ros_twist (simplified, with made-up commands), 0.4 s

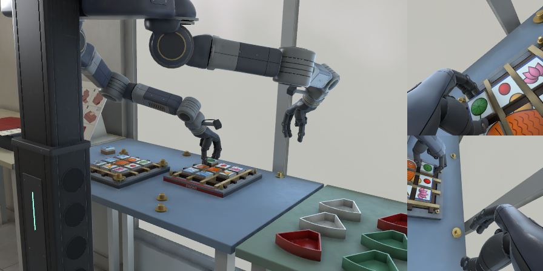R 605 -310 174, 0 0 -100, 49 87 0, 50, tips 15 14 125, 24 78 125, 7 79 126, -10 40 66, -21 39 60. L 526 -20 51, 5 5 -100, -100 0 -5, 41, tips 15 -19 124, 23 -75 125, 6 -75 125, -10 -43 56, -22 -42 51. Base. Camera -691 -883 491, 78 58 -23, 60 -80 2

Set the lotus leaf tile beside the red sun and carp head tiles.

right_twist: {linear: {x: 0.000, y: 0.000, z: 0.000}, angular: {x: 0.00, y: 0.00, z: 0.00}}
right_gripper: {position: 0.050}
right_thumb: {thumb_x: 0.000, thumb_y: 0.000, thumb_z: 0.000}
right_index: {index_x: 0.000, index_y: 0.000, index_z: 0.000}
right_middle: {middle_x: 0.000, middle_y: 0.000, middle_z: 0.000}
right_ring: {ring_x: 0.000, ring_y: 0.000, ring_z: 0.000}
right_little: {little_x: 0.000, little_y: 0.000, little_z: 0.000}
left_twist: {linear: {x: 0.004, y: 0.004, z: -0.009}, angular: {x: -0.08, y: 0.05, z: 0.01}}
left_gripper: {position: 0.026}
left_thumb: {thumb_x: 0.000, thumb_y: 0.000, thumb_z: 0.000}
left_index: {index_x: 0.000, index_y: 0.000, index_z: 0.000}
left_middle: {middle_x: 0.000, middle_y: 0.000, middle_z: 0.000}
left_ring: {ring_x: 0.000, ring_y: 0.000, ring_z: 0.000}
left_little: {little_x: 0.000, little_y: 0.000, little_z: 0.000}
cmd_vel: {linear: {x: 0.000, y: 0.000}, angular: {z: 0.000}}
